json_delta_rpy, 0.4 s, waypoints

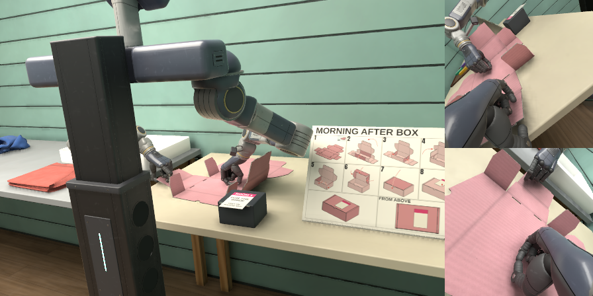R 519 -12 -1, -1 -7 -100, 15 99 -7, 0, tips 17 37 107, 19 50 107, 6 44 74, -10 40 66, -21 39 60. L 475 288 5, -2 -11 -99, 15 98 -11, 28, tips 16 -17 107, 16 -77 108, 6 -44 74, -10 -40 66, -21 -39 60. Base. Camera -767 -640 532, 86 44 -25, 43 -90 -8

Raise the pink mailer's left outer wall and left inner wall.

{"right": {"position": {"x": -1.5, "y": -0.6, "z": -13.6}, "rotation": {"roll": -0.2, "pitch": 0.0, "yaw": 0.0}, "thumb": {"thumb_x": 0.0, "thumb_y": 3.6, "thumb_z": 0.0}, "index": {"index_x": -0.7, "index_y": 0.3, "index_z": 1.4}, "middle": {"middle_x": -0.1, "middle_y": 0.3, "middle_z": 0.2}, "ring": {"ring_x": -0.1, "ring_y": -0.1, "ring_z": -0.1}, "little": {"little_x": -0.2, "little_y": -0.1, "little_z": -0.6}}, "left": {"position": {"x": -5.3, "y": -37.7, "z": 57.4}, "rotation": {"roll": 0.1, "pitch": 0.1, "yaw": 0.0}, "thumb": {"thumb_x": -0.3, "thumb_y": 0.3, "thumb_z": -0.2}, "index": {"index_x": -0.4, "index_y": -0.1, "index_z": 0.0}, "middle": {"middle_x": 0.2, "middle_y": 0.0, "middle_z": -0.3}, "little": {"little_x": 0.2, "little_y": 0.0, "little_z": 0.1}}}
